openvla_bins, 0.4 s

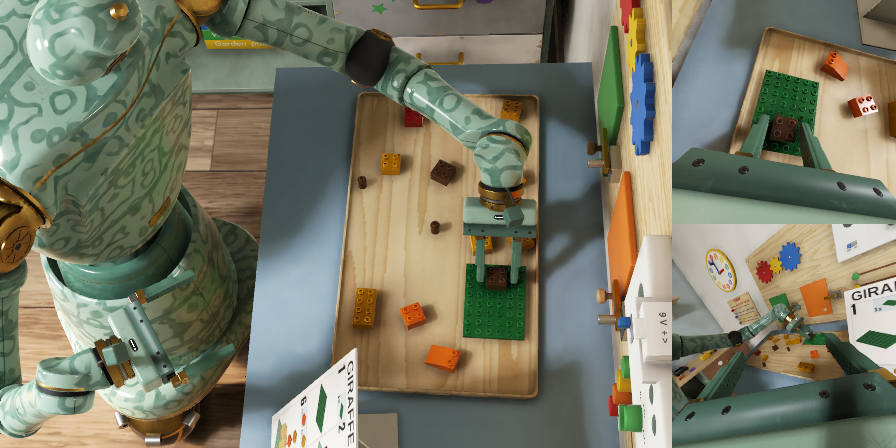R -178 124 1535, 87 -44 23, 49 81 -32, 110. L 255 78 1770, 2 92 39, -99 -4 13, 41. Base. Camera 2356, -10 -48 -87

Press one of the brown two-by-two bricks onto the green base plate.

128 128 128 128 128 128 255 127 128 127 124 128 128 3 128 128 128
